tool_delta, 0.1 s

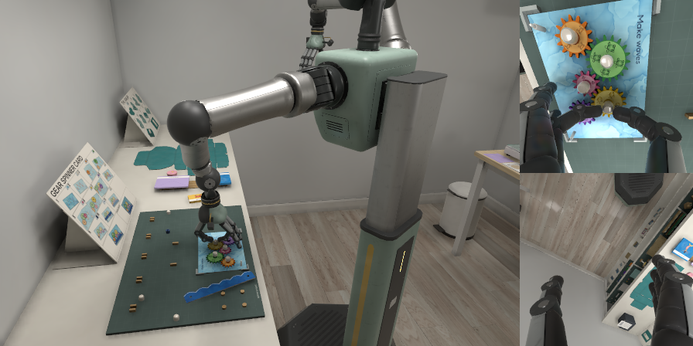R 264 256 1740, 0 100 0, -72 0 -69, 126, tips 0 -75 145, 23 74 147, 0 74 147, -23 74 147. L -137 711 974, 7 100 0, -100 7 2, 12, tips 0 18 129, 23 -78 145, 0 -13 130, -23 -78 145. Base. Camera 744, 1 42 91, 100 -1 0

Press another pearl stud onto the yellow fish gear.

R500500500500500500500 L492507488500500500515t500506500i500485492m500491500r500485492 B500500500
